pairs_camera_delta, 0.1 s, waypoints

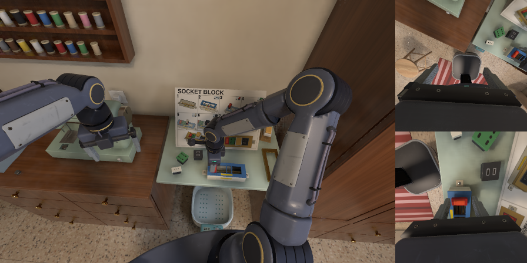R 61 139 777, -1 65 76, -1 -76 65, 53. L -242 62 540, 0 65 76, 96 -21 19, 110. Base. Camera 1546, 1 -65 -76

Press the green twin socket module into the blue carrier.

R: position x=-68 y=-23 z=+23 rotation rx=+0.2 ry=-17.1 rz=-19.9 grip=+9 | L: position x=+0 y=-1 z=+0 | base forward=+0 left=+0 turn_left=+0.0
